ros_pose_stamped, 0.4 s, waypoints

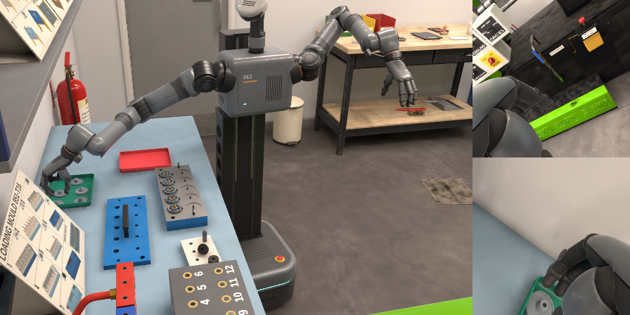R 242 -814 71, 1 2 -100, -18 -98 -3, 33, tips 17 22 123, 26 71 124, 6 72 124, -13 40 67. L 424 404 330, -1 0 -100, -100 -7 1, 96, tips 17 13 122, 29 -106 123, 6 -107 125, -18 -107 121. Base. Camera 1753 -730 928, -83 32 -46, 35 94 1
right_pose: {position: {x: 0.2417, y: -0.8143, z: 0.0707}, orientation: {x: -0.996, y: 0.090, z: -0.004, w: 0.013}}
right_gripper: {position: 0.0330}
right_thumb: {thumb_x: 0.0166, thumb_y: 0.0220, thumb_z: 0.1235}
right_index: {index_x: 0.0258, index_y: 0.0714, index_z: 0.1245}
right_middle: {middle_x: 0.0056, middle_y: 0.0717, middle_z: 0.1245}
right_ring: {ring_x: -0.0131, ring_y: 0.0403, ring_z: 0.0669}
left_pose: {position: {x: 0.4243, y: 0.4043, z: 0.3302}, orientation: {x: 0.732, y: -0.681, z: -0.002, w: 0.002}}
left_gripper: {position: 0.0960}
left_thumb: {thumb_x: 0.0169, thumb_y: 0.0127, thumb_z: 0.1220}
left_index: {index_x: 0.0291, index_y: -0.1060, index_z: 0.1235}
left_middle: {middle_x: 0.0056, middle_y: -0.1069, middle_z: 0.1246}
left_ring: {ring_x: -0.0180, ring_y: -0.1070, ring_z: 0.1210}
base: {forward: 0.0000, left: 0.0000, turn_left: 0.000}

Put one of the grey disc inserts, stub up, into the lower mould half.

right_pose: {position: {x: 0.2359, y: -0.8277, z: 0.0469}, orientation: {x: -0.991, y: 0.130, z: -0.007, w: 0.011}}
right_gripper: {position: 0.0332}
right_thumb: {thumb_x: 0.0168, thumb_y: 0.0223, thumb_z: 0.1235}
right_index: {index_x: 0.0258, index_y: 0.0708, index_z: 0.1246}
right_middle: {middle_x: 0.0056, middle_y: 0.0718, middle_z: 0.1241}
right_ring: {ring_x: -0.0131, ring_y: 0.0403, ring_z: 0.0670}
left_pose: {position: {x: 0.4243, y: 0.4044, z: 0.3302}, orientation: {x: 0.732, y: -0.681, z: -0.002, w: 0.002}}
